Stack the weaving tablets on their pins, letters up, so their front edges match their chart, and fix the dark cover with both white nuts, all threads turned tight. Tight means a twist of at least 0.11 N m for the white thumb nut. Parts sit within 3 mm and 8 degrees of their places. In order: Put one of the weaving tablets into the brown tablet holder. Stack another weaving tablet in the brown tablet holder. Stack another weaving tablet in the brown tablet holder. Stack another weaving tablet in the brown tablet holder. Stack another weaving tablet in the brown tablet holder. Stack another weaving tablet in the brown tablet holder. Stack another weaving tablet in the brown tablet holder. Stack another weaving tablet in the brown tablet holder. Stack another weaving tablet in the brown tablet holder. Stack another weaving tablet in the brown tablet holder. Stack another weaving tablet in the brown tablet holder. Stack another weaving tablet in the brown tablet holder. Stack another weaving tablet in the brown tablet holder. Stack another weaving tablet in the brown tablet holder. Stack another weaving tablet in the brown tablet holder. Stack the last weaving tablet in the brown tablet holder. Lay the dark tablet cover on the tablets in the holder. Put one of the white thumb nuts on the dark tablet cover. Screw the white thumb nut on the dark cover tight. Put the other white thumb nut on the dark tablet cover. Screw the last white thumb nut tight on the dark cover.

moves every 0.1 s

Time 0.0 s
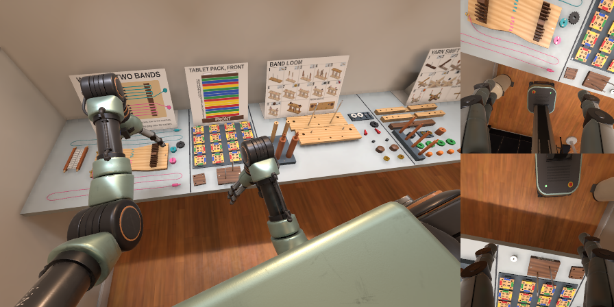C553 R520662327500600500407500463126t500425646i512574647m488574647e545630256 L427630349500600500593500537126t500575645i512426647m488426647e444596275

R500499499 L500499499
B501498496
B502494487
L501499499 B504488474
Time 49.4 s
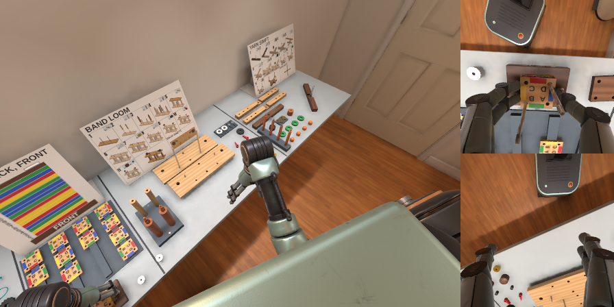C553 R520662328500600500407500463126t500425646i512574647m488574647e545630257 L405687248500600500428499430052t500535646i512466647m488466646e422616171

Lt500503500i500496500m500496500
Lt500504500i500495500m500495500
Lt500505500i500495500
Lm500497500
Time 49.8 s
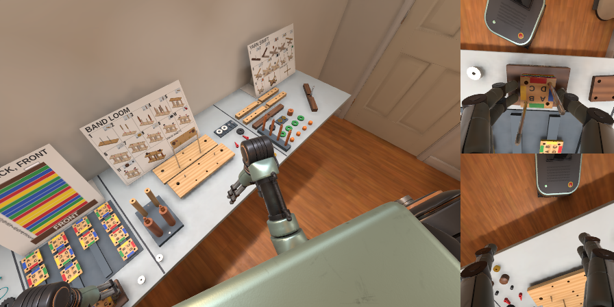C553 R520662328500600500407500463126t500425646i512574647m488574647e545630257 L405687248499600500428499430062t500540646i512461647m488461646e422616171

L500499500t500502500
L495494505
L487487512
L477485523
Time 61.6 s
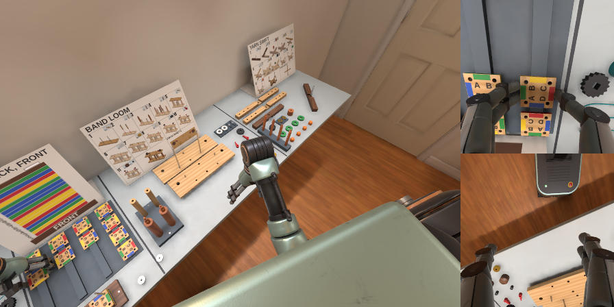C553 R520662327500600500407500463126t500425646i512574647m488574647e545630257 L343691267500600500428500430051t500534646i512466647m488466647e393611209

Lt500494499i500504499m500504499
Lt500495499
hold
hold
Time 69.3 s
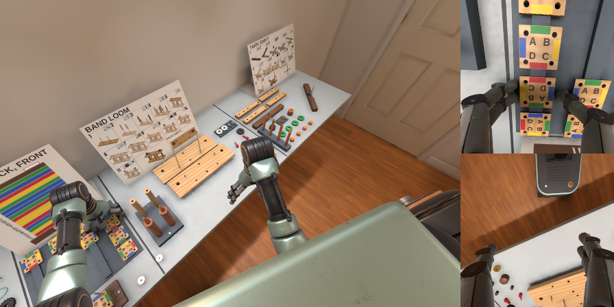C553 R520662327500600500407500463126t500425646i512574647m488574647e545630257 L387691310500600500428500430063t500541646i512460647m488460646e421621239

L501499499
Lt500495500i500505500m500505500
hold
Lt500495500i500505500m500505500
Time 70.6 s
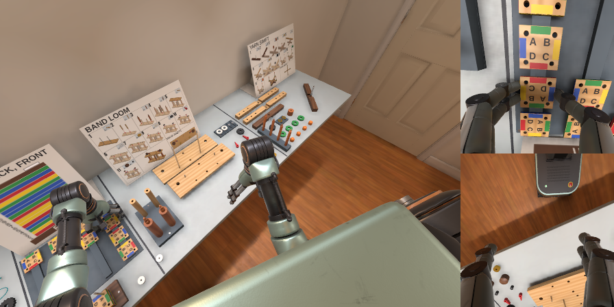C553 R520662327500600500407500463126t500425646i512574647m488574647e545630257 L387691310500600500428500430050t500534646i512467647m488467646e421621239

L501487497
L502476492
L505471478
L508472464
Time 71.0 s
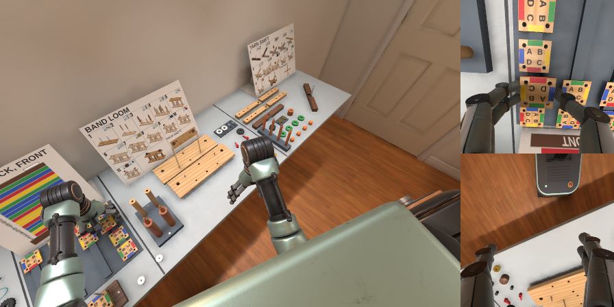C553 R520662327500600499407500463126t500425646i512574647m488574647e545630256 L389683304500600500428500430050t500534646i512467647m488467646e422623234

L509475454
L510478451
L510481451
L510481452
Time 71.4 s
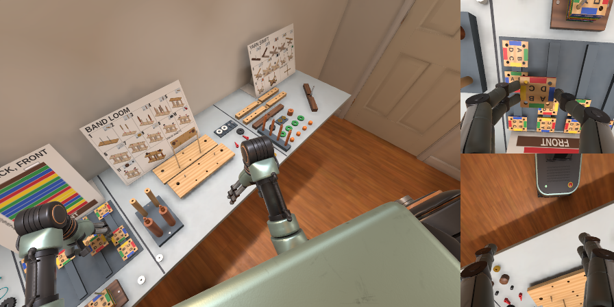C553 R520662327500600500407500463126t500425646i512574647m488574647e545630257 L392674286500600500428500430050t500534646i512467647m488467646e420626214

L510480451
L511481451
L513484449
L515488450500500500500
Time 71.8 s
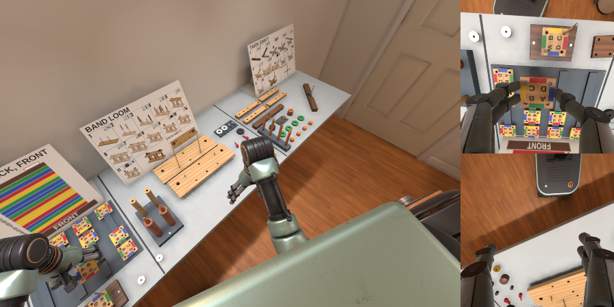C553 R520662327500600500407500463126t500425646i512574647m488574647e545630257 L397667265500600500428500430050t500534646i512467647m488467646e412621191

L519495451
L521502456
L518508466
L512509477
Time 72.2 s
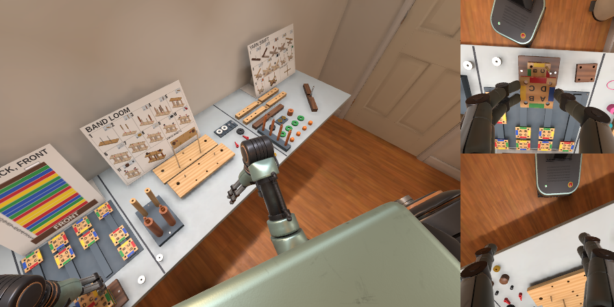C553 R520662328500600500407500463126t500425646i512574647m488574647e545630258 L404668250500600500428500430050t500534646i512467647m488467646e406608171

L506506489
hold
hold
hold
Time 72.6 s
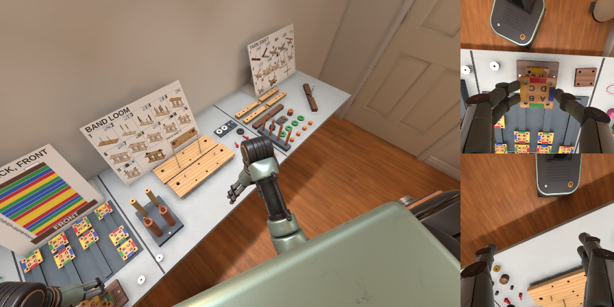C553 R520662328500600500407500463126t500425646i512574647m488574647e545630257 L404669248500600500428500430050t500534646i512467647m488467646e406606168

L501501500
L502504500499500500500
L502505499
L502504499
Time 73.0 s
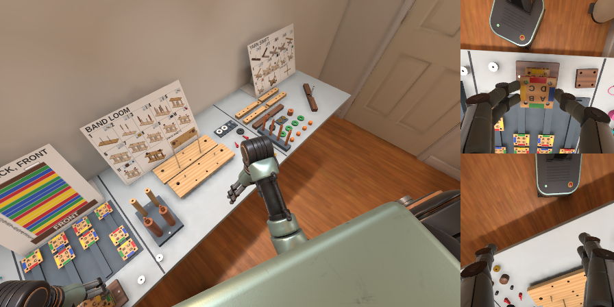C553 R520662328500600500407500463126t500425646i512574647m488574647e545630257 L404671248500600499428500430050t500534646i512467647m488467646e408609169

L501504499
L501504500
L500503500
L501502500
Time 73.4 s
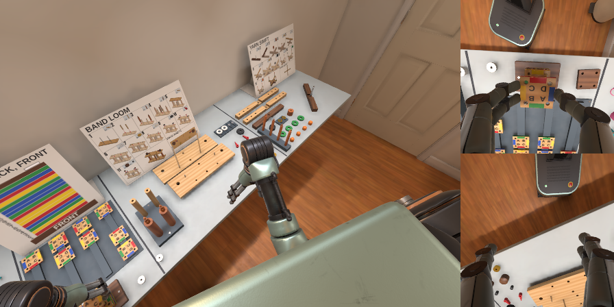C553 R520662328500600500407500463126t500425646i512574647m488574647e545630257 L404673248500600499428499430050t500534646i512467647m488467646e410610169

L501503499
L501504499
L501511499
L501518499
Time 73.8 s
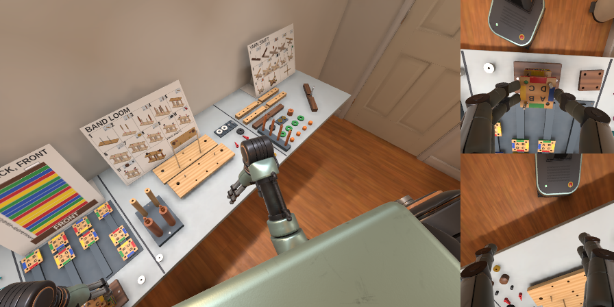C553 R520662328500600500407500463126t500425646i512574647m488574647e545630257 L404677248500600499428500430050t500534646i512467647m488467646e413611170

L501522499
L501520500t500496500i500503500m500503500
L501513500t500499500i500501500m500501500
Lt500501500i500499500m500499500
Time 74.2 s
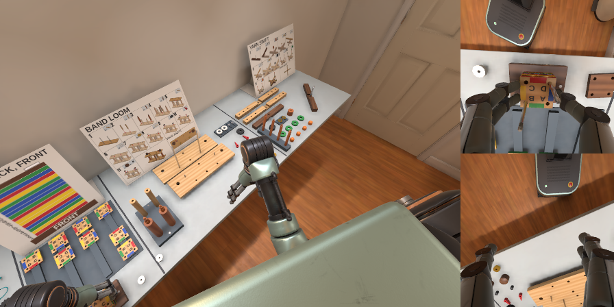C553 R520662328500600500407500463126t500425646i512574647m488574647e545630257 L404684248500600499428500430051t500535646i512466647m488466646e419615171

L501500499t500502500i500498500m500498500
Lt500503500i500496500m500496500
Lt500504500i500495500m500495500
Lt500505500i500495500
Lm500497500
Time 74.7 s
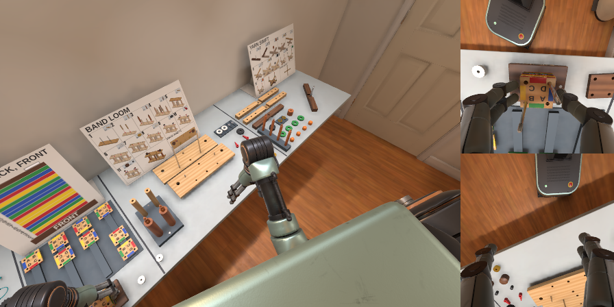C553 R520662328500600500407500463126t500425646i512574647m488574647e545630257 L405684248500600499428500430060t500539646i512462647m488462646e419615171

hold
L495494505
L488487512
L477485524
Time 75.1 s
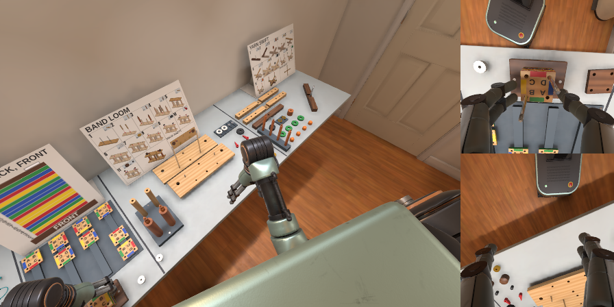C553 R520662328500600500407500463126t500425646i512574647m488574647e545630258 L402682251500600500428500430064t500541646i512460647m488461646e416615173

L470488533
L474494544
L486500551
L500504555
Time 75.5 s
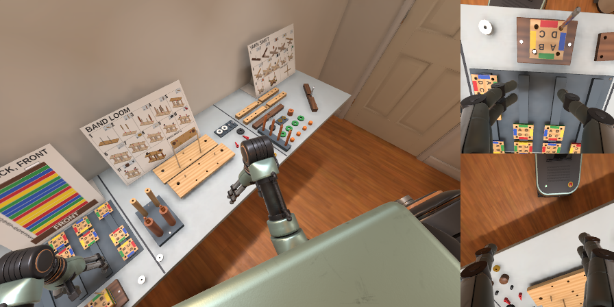C553 R520662328500600500407500463126t500425646i512574647m488574647e546630257 L393679267501600499428500430064t500541646i512460647m488461646e415622191

L510505555
L514505555
L514506553
L511505545
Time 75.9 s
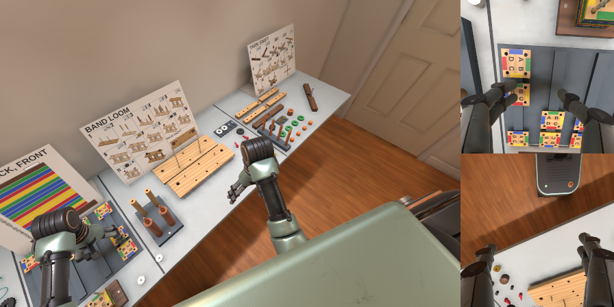C553 R520662327500600500407500463126t500425646i512574647m488574647e545630257 L396682289500600499428500430064t500541646i512460647m488461646e426628216

L508504534
L504501518
L502500506501500500500
hold
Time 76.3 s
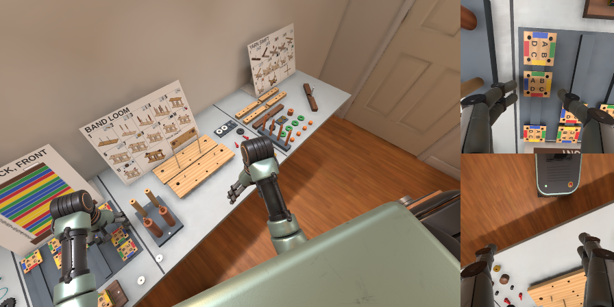C553 R520662327500600500407500463126t500425646i512574647m488574647e545630256 L399683299500600499428500430064t500541646i512460647m488461646e429627225

hold
hold
hold
L500504499
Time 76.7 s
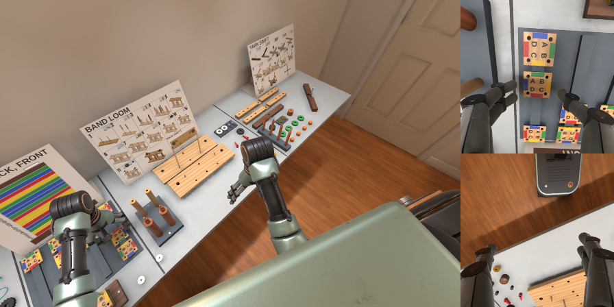C553 R520662327500600500407500463126t500425646i512574647m488574647e545630257 L399683299500600500428500430064t500541646i512460647m488461646e429627225

L500510499
L501514498
L501514499
L501512499
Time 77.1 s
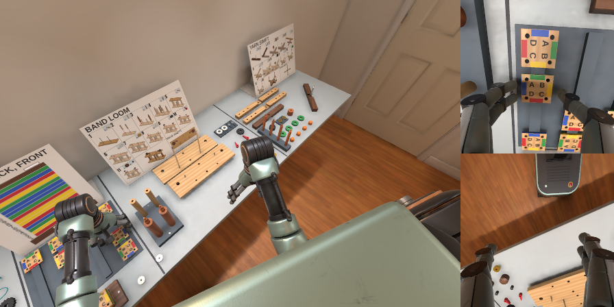C553 R520662327500600500407500463126t500425646i512574647m488574647e545630257 L399688298500600500428500430064t500541646i512460647m488461646e430627225

L501509500
L501505499
hold
hold
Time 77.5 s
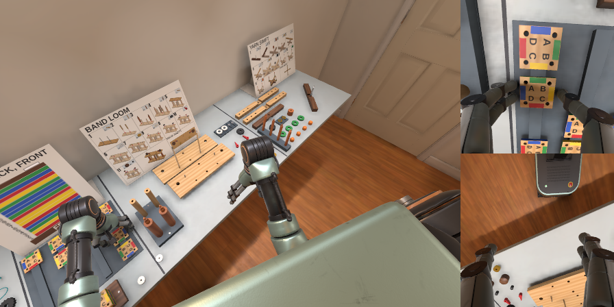C553 R520662327500600500407500463126t500425646i512574647m488574647e545630257 L399691298500600500428500430064t500541646i512460647m488461646e430627225

Lt500496500i500504500m500504500
Lt500495500i500505500m500505500
Lt500495500i500505500m500505500
Lt500495500i500505500m500505500
Lt500495500i500505500m500505500
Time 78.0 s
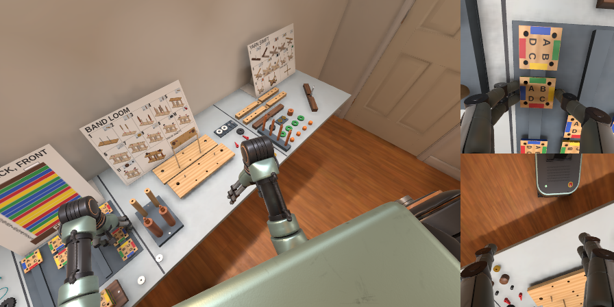C553 R520662327500600500407500463126t500425646i512574647m488574647e545630257 L399691298500600500428500430054t500536646i512465647m488465646e430627225

Lt500498500i500501500m500501500
Lt500496499i500502500m500502500
Lt500495499m500503500
Li500504499m500504499
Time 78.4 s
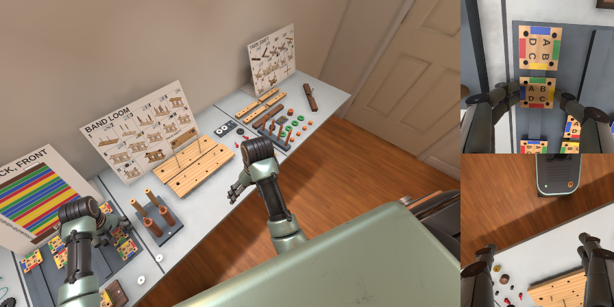C553 R520662327500600500407500463126t500425646i512574647m488574647e545630257 L399691298500600500428500430051t500534646i512466647m488466647e430627225

Li500505499
hold
Lt500495499
hold
L500497499
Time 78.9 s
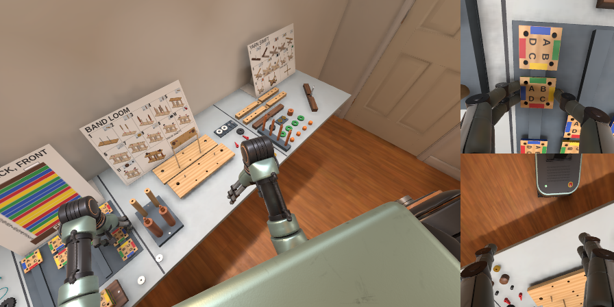C553 R520662327500600500407500463126t500425646i512574647m488574647e545630257 L399691298500600500428500430050t500534646i512467647m488467646e430627225

L500488497
L500477493
L501470481
L500468468
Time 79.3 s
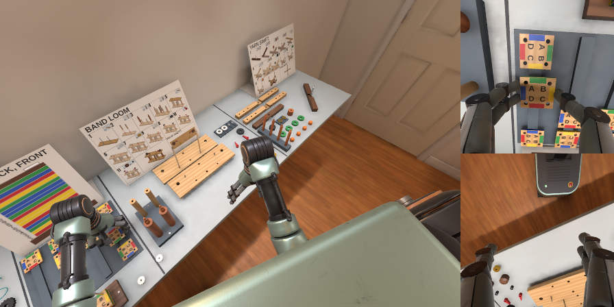C553 R520662327500600500407500463126t500425646i512574647m488574647e545630257 L399684295500600500428500430050t500534646i512467647m488467646e429628221

L500470458
L499472454
L500474453
L500476454500501500500
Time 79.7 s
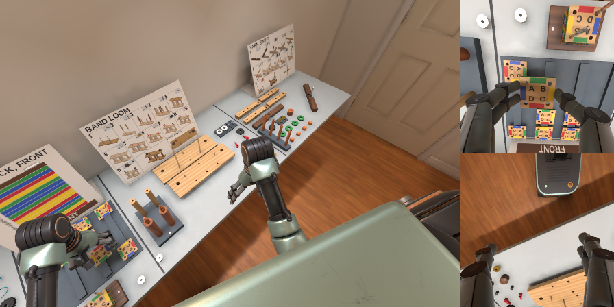C553 R520662327500600500407500463126t500425646i512574647m488574647e545630257 L398672278500600500428500430050t500534646i512467647m488467646e422627203

L503480453
L507486451
L513495452
L516502454
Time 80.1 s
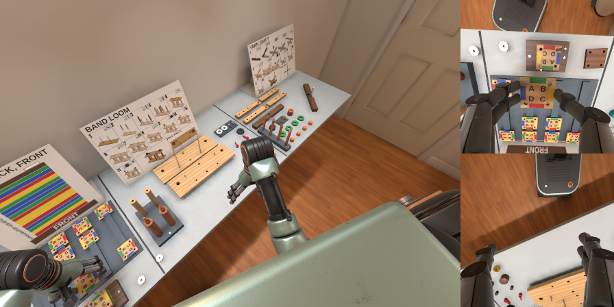C553 R520662328500600500407500463126t500425646i512574647m488574647e545630257 L401666259499600500428500431050t500534646i512467647m488467646e410616180

L514507465
L509508477
L505506489
L502502495
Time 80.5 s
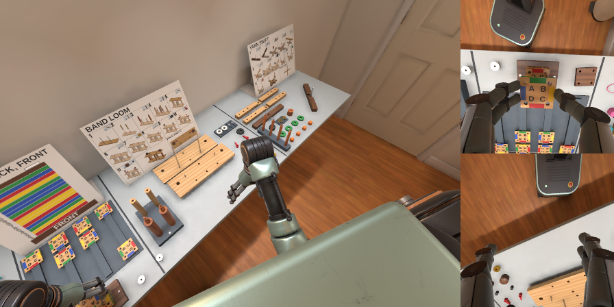C553 R520662328500600500407500463126t500425646i512574647m488574647e545630258 L404669248500600500428500431050t500534646i512467647m488467646e406607169

hold
hold
L501501500
L501503500499500499500
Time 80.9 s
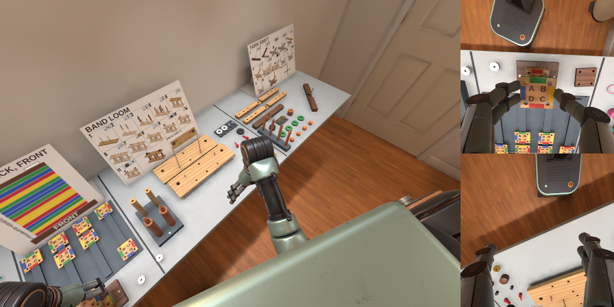C553 R520662328500600500407500463126t500425646i512574647m488574647e545630257 L404670248500600500428500431050t500534646i512467647m488467646e407607169

L501504500
L501504499
L501504499
L501504499
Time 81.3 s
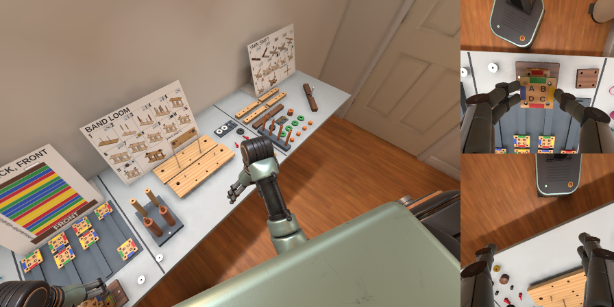C553 R520662328500600500407500463126t500425646i512574647m488574647e545630257 L404672248501600499428500431050t500534646i512467647m488467646e408609169

L501503500
L501503500
L501503499
L501504499
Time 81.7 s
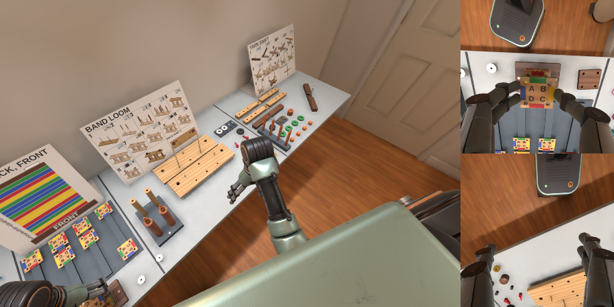C553 R520662328500600500407500463126t500425646i512574647m488574647e545630257 L404674248501600499428500431050t500534646i512467647m488467646e410610169

L501510499
L501516499
L501519499
L501518500t500496500i500503500m500503500
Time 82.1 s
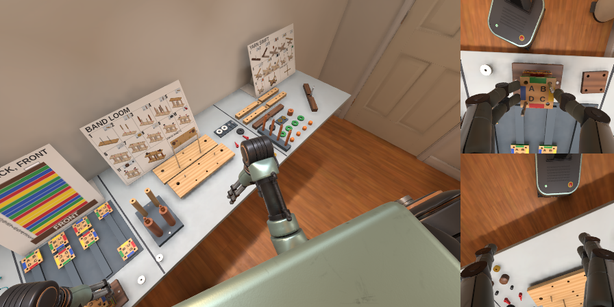C553 R520662328500600500407500463126t500425646i512574647m488574647e545630257 L404679248501600499428500431050t500534646i512467647m488467646e415613170

L501512500t500499500i500501500m500501500
Lt500501500i500499500m500499500
L501500499t500502500i500498500m500498500
Lt500503500i500496500m500496500
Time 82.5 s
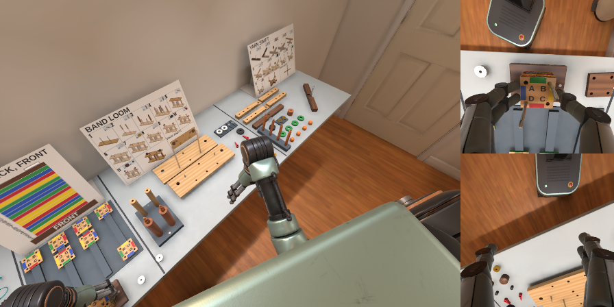C553 R520662328500600500407500463126t500425646i512574647m488574647e545630257 L405683248501600499428500431054t500536646i512465647m488465646e418615171

Lt500504500i500495500m500495500
Lt500505500
Li500497500m500497500
L500498500
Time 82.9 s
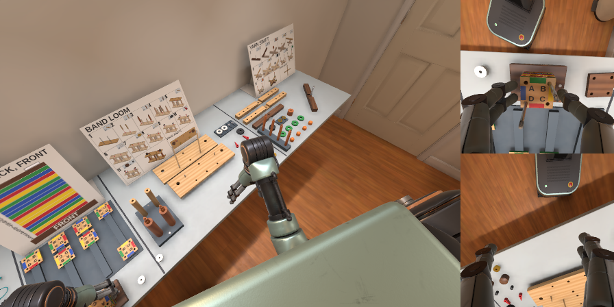C553 R520662328500600500407500463126t500425646i512574647m488574647e545630257 L405683248501600499428500431063t500541646i512461647m488461646e418615171

L495493505
L488488512
L479486522
L473488530
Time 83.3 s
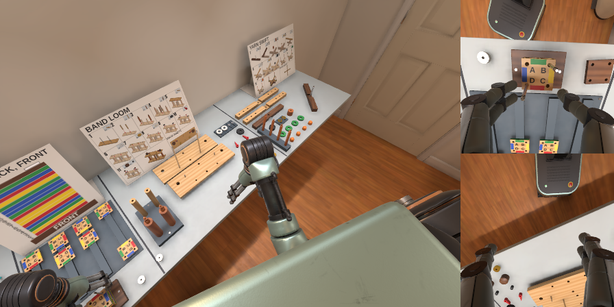C553 R520662328500600500407500463126t500425646i512574647m488574647e545630258 L398679255501600499428500431063t500541646i512460647m488461646e413615175

L480494538
L495501543
L514506545
L526507541
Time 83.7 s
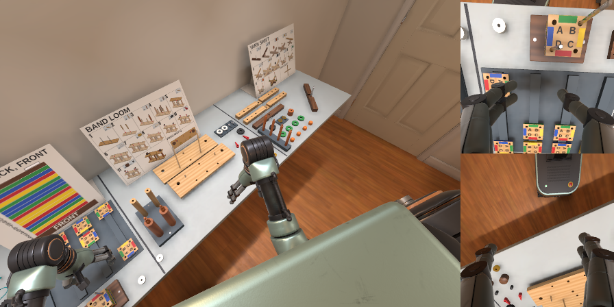C553 R520662328500600500407500463126t500425646i512574647m488574647e546630257 L398680272502600499428500431064t500541646i512460647m488461646e419624194

L531507538
L530507535
L524506529501499501500
L516504520
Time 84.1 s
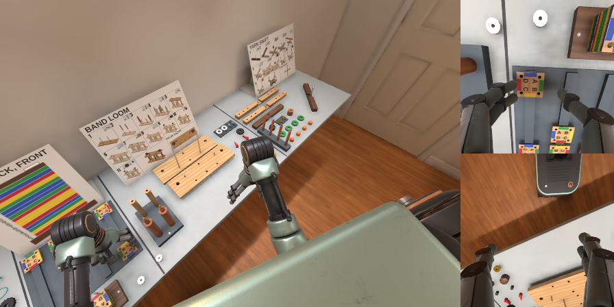C553 R520662327500600500407500463126t500425646i512574647m488574647e545630257 L408683285501600499428500430064t500541646i512460647m488461646e436630210

L509502510
hold
hold
L500499499
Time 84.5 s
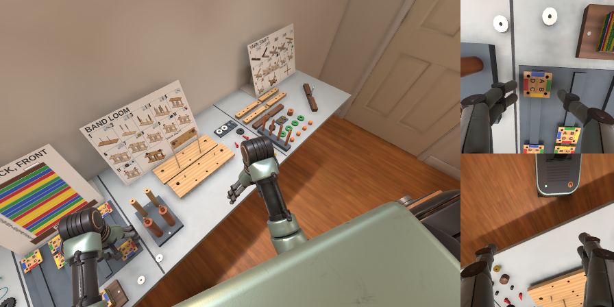C553 R520662327500600500407500463126t500425646i512574647m488574647e545630257 L410683287500600500428500430064t500541646i512460647m488461646e439630213

hold
hold
L500504499
L500510499
L501514498
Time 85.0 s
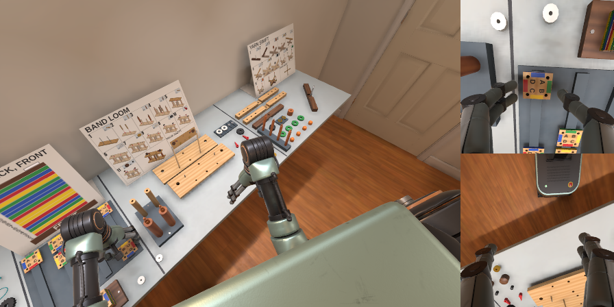C553 R520662327500600500407500463126t500425646i512574647m488574647e545630257 L410686287500600500428500430064t500541646i512460647m488461646e439630213

L501514498
L501512499
L500510499
hold
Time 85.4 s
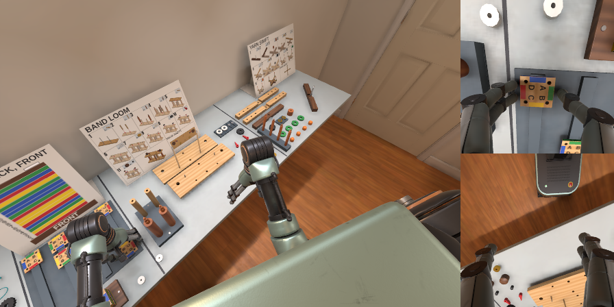C553 R520662327500600500407500463126t500425646i512574647m488574647e545630257 L410691287500600500428500430064t500541646i512460647m488461646e440630213

hold
hold
Lt500495500i500505500m500505500
hold
Lt500495500i500505500m500505500
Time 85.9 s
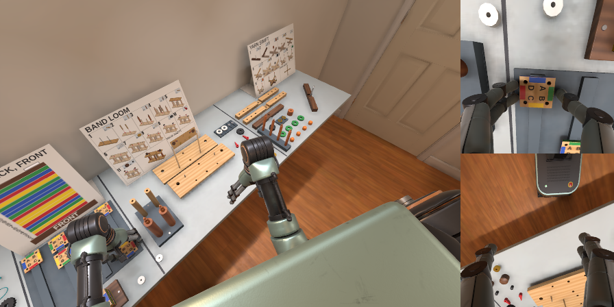C553 R520662327500600500407500463126t500425646i512574647m488574647e545630257 L410691287500600500428500430058t500538646i512463647m488463646e440630213

Lt500495500i500505500m500505500
Lt500495500i500505500m500505500
Lt500498500i500501500m500501500
Lt500495499i500503500m500502500
hold
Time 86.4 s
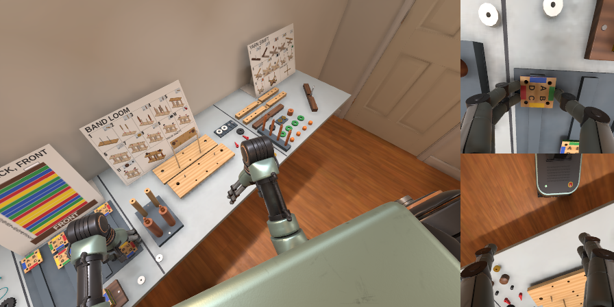C553 R520662327500600500407500463126t500425646i512574647m488574647e545630257 L410691287500600500428500430051t500535646i512466647m488466647e440630213

Lt500494499i500504499m500504500
Lt500495499i500505499
Lm500505499
hold
hold
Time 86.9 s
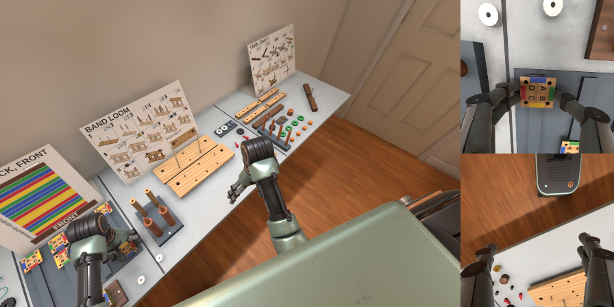C553 R520662327500600500407500463126t500425646i512574647m488574647e545630257 L410691287500600500428500430050t500534646i512467647m488467647e440630213

L500488498
L498475494
L494463485
L490460475
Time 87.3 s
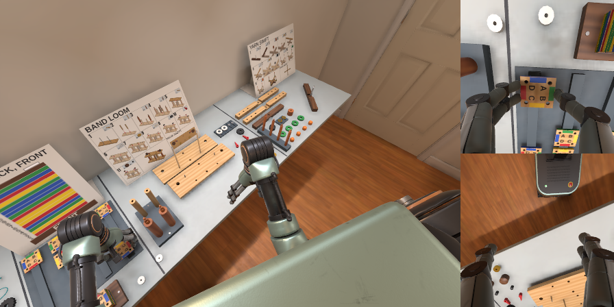C553 R520662327500600500407500463126t500425646i512574647m488574647e545630257 L409683284500600500428500430050t500534646i512467647m488467646e438630210

L486459467
L484462463
L488471458
L494481452500500500500
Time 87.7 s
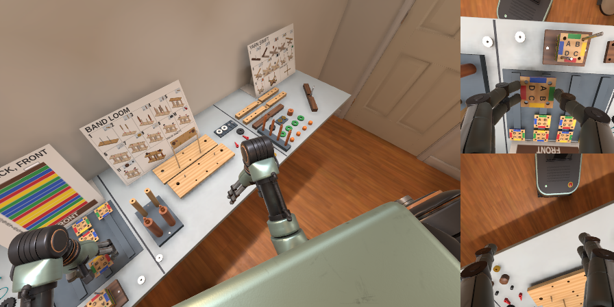C553 R520662327500600500407500463126t500425646i512574647m488574647e545630257 L403668270500600500428500430050t500534646i512467647m488467646e422626195

L501494449
L505502451500501500500
L506507460
L505508472
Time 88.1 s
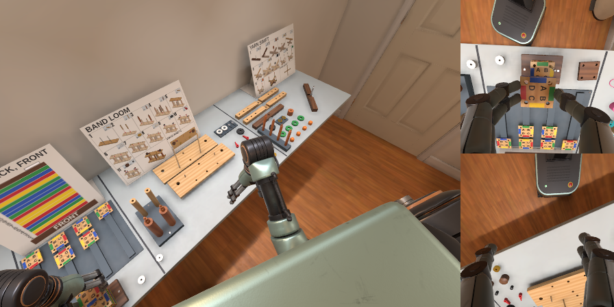C553 R520662328500600500407500463126t500425646i512574647m488574647e545630258 L404668251500600500428500431050t500534646i512467647m488467646e408610172

L503506487
hold
hold
hold
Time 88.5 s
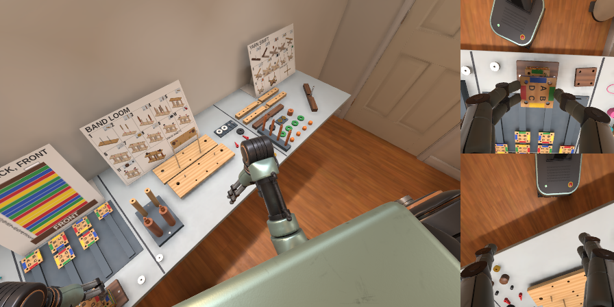C553 R520662328500600500407500463126t500425646i512574647m488574647e545630257 L404669248500600500428500431050t500534646i512467647m488467646e406606168

L501501500
R501499499 L501503500
L501504500
L501504499
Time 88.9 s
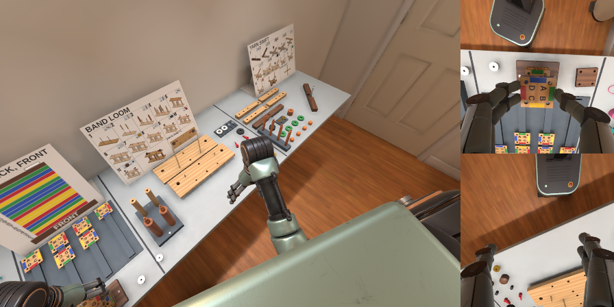C553 R520662328500600500407500463126t500425646i512574647m488574647e545630258 L404671248500600500428500431050t500534646i512467647m488467646e408608169

L501504499
L502504499
L501503499
L501503499
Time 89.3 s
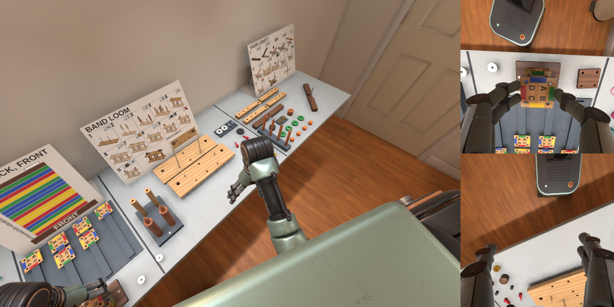C553 R520662328500600500407500463126t500425646i512574647m488574647e545630257 L405673248500600500428500431050t500534646i512467647m488467646e410609169

L501503499
L501504500
L501509500
L501514500
